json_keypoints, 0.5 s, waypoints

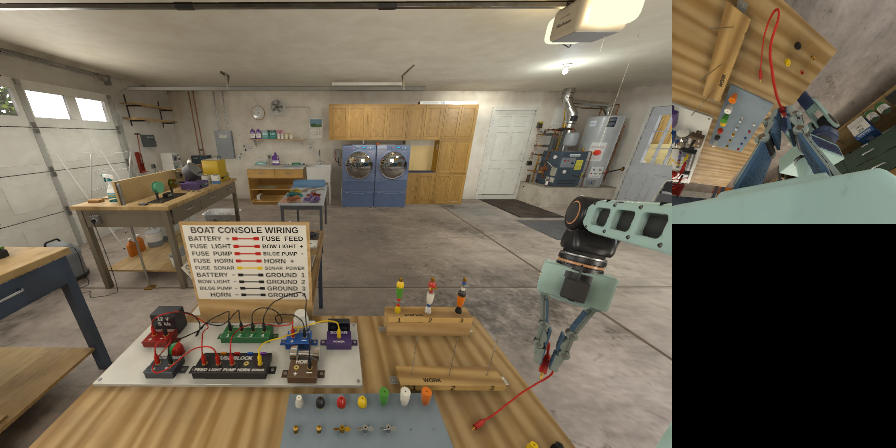R 371 -277 277, -21 19 -96, -67 -74 0, 10. Base. Camera 13 136 682, 94 1 -34, 1 -100 0
{"arm": {"points": [396.1, -300.1, 392.5, 381.2, -265.8, 277.5, 360.9, -288.3, 277.4]}, "base": [0.0, 0.0, 0.000]}

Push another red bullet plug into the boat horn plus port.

{"arm": {"points": [375.1, -282.8, 501.2, 378.1, -272.8, 381.2, 367.3, -289.6, 381.2]}}
